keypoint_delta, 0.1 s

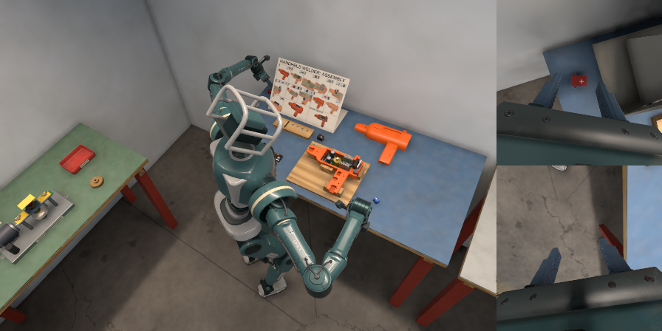R 259 1309 606, 0 100 1, 56 -1 83, 64. L -48 1381 1644, 39 90 18, 45 -1 -90, 58. Base. Camera 1471, -10 80 60, 99 12 0

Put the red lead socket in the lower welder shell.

R501505500499500499499501499 L503522491507497524486497512 B500500500
